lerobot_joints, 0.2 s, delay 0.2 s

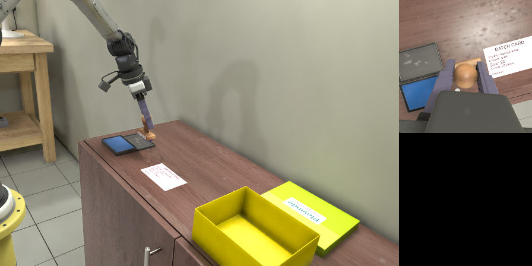R joints -23 14 27 91 -24 35 61, 467 136 921, 32 -12 -94, -34 -94 0, 30. Camera -17 -615 1294, 62 67 -41, 76 -64 10
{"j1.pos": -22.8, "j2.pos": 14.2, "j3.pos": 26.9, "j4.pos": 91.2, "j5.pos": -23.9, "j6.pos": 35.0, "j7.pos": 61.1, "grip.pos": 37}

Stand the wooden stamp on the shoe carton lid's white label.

{"j1.pos": -9.0, "j2.pos": 16.2, "j3.pos": 25.3, "j4.pos": 90.1, "j5.pos": -18.8, "j6.pos": 31.8, "j7.pos": 43.7, "grip.pos": 0}
